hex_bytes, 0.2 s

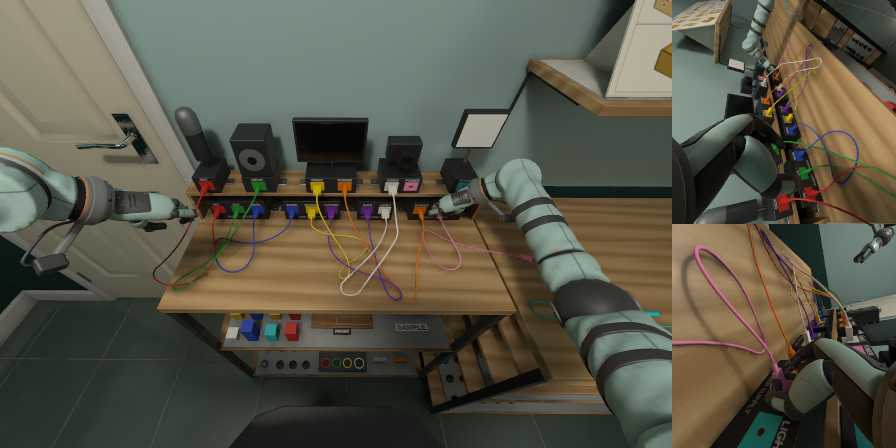R 286 507 483, -6 90 43, -99 0 -14, 2, tips 19 28 91, 15 49 92, 5 38 53. L -292 339 298, -17 90 40, -93 -1 -37, 10, tips 14 -23 90, 15 -56 91, 6 -37 62. Base. Head 0 41. Camera 1365, 0 75 66, 100 0 0

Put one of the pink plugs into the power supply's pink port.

8037FF7FB800800800FB580D73E8777E08B98738008008008057FF7F9800800800DDF800800800800800800800800800800800800800800
